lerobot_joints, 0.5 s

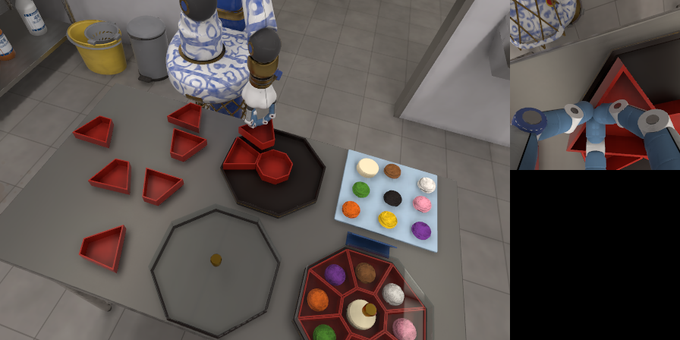R joints -60 19 -14 123 7 39 -2, 311 276 74, 0 0 -100, 73 69 0, 0, tips 0 -10 144, 6 3 142, -4 3 143. Torso joints 534. Base. Camera 929 418 757, -55 -11 -83, -30 95 7
{"j1.pos": -60.4, "j2.pos": 18.6, "j3.pos": -14.3, "j4.pos": 122.7, "j5.pos": 6.9, "j6.pos": 39.3, "j7.pos": -1.9, "grip.pos": 0, "thumb_x.pos": 0.0, "thumb_y.pos": -10.2, "thumb_z.pos": 144.4, "index_x.pos": 5.9, "index_y.pos": 3.2, "index_z.pos": 142.5, "middle_x.pos": -4.4, "middle_y.pos": 3.3, "middle_z.pos": 142.7, "t1.pos": 534.3, "forward.pos": 0.0, "left.pos": 0.0, "turn_left.pos": 0.0}

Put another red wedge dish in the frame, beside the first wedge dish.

{"j1.pos": -61.0, "j2.pos": 18.8, "j3.pos": -14.6, "j4.pos": 123.7, "j5.pos": 6.5, "j6.pos": 37.3, "j7.pos": -0.3, "grip.pos": 5, "thumb_x.pos": 0.0, "thumb_y.pos": 5.2, "thumb_z.pos": 135.2, "index_x.pos": -11.6, "index_y.pos": -7.1, "index_z.pos": 129.1, "middle_x.pos": 13.8, "middle_y.pos": -7.5, "middle_z.pos": 128.8, "t1.pos": 534.2, "forward.pos": -0.1, "left.pos": 0.0, "turn_left.pos": 0.0}
